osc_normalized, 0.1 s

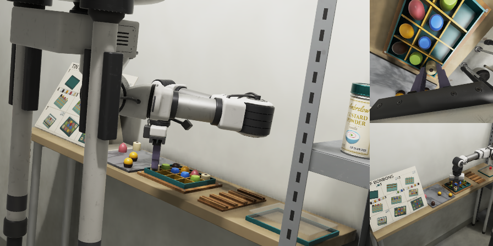R 547 131 40, 0 0 -100, -71 -71 0, 26. Camera -502 -987 440, 71 69 -17, 71 -70 12

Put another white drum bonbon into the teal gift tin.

[-0.002, 0.001, -0.005, 0.000, 0.000, 0.000, 0.25]
